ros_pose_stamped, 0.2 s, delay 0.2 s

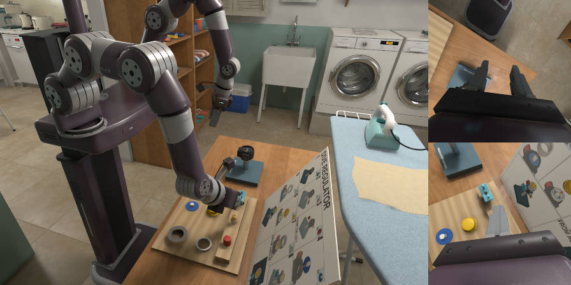R 509 -126 908, 34 62 -70, 93 -30 19, 0. L 325 188 1005, -28 0 -96, -37 92 10, 46. Base. Camera 621 -679 1453, -27 81 -52, 95 32 1
right_pose: {position: {x: 0.5089, y: -0.1264, z: 0.9082}, orientation: {x: -0.726, y: -0.570, z: -0.354, w: 0.150}}
right_gripper: {position: 0.0000}
left_pose: {position: {x: 0.3252, y: 0.1881, z: 1.0047}, orientation: {x: 0.193, y: -0.971, z: -0.025, w: 0.137}}
left_gripper: {position: 0.0456}
base: {forward: 0.0000, left: 0.0000, turn_left: 0.000}

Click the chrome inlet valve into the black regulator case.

right_pose: {position: {x: 0.4991, y: -0.1494, z: 0.8980}, orientation: {x: -0.769, y: -0.511, z: -0.341, w: 0.175}}
right_gripper: {position: 0.0240}
left_pose: {position: {x: 0.3252, y: 0.1883, z: 1.0047}, orientation: {x: 0.193, y: -0.971, z: -0.025, w: 0.137}}
